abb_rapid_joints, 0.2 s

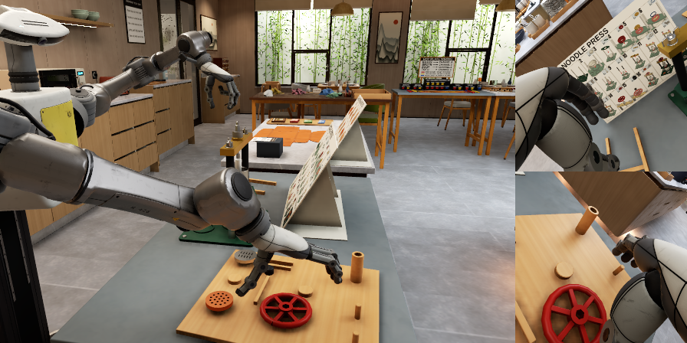R joints 75 89 -97 114 52 -33 62, 641 -430 73, 2 2 -100, 100 7 2, 104, tips 6 -37 118, 25 142 112, 6 142 113, -12 142 109. L joints 76 89 -46 106 -83 74 -160, 553 302 333, 0 0 -100, -94 34 0, 49, tips 13 -18 134, 25 -83 136, 7 -84 135, -11 -43 71. Torso joints 595. Base. Camera 508 -1041 492, 12 95 -29, 99 -13 -1
T_ROB_R: MoveAbsJ [74.9,88.9,-97.4,113.6,52.1,-33.4,62.3], vmax, fine, tool0;
T_ROB_R: g_MoveTo 103.7;
T_ROB_R: Set_thumb [5.8,-37.0,117.9];
T_ROB_R: Set_index [25.2,142.2,112.4];
T_ROB_R: Set_middle [6.1,142.4,112.6];
T_ROB_R: Set_ring [-11.8,141.6,109.2];
T_ROB_L: MoveAbsJ [75.6,89.0,-46.4,105.8,-83.5,74.4,-160.5], vmax, fine, tool0;
T_ROB_L: g_MoveTo 48.7;
T_ROB_L: Set_thumb [13.3,-18.4,134.3];
T_ROB_L: Set_index [25.3,-82.8,135.8];
T_ROB_L: Set_middle [6.7,-83.6,135.4];
T_ROB_L: Set_ring [-10.7,-43.4,70.9];
Set_torso [595.5];
Set_base [0.0,0.0,0.0];

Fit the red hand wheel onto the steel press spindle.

T_ROB_R: Set_thumb [5.8,-39.1,114.8];
T_ROB_R: Set_index [25.0,142.4,112.4];
T_ROB_R: Set_middle [6.0,142.7,112.4];
T_ROB_R: Set_ring [-11.7,142.8,108.2];
T_ROB_L: g_MoveTo 48.4;
T_ROB_L: Set_thumb [13.1,-17.8,134.3];
T_ROB_L: Set_index [25.3,-82.7,135.8];
T_ROB_L: Set_middle [6.7,-83.7,135.6];
T_ROB_L: Set_ring [-10.8,-43.9,70.4];
Set_base [0.0,-0.1,0.0];
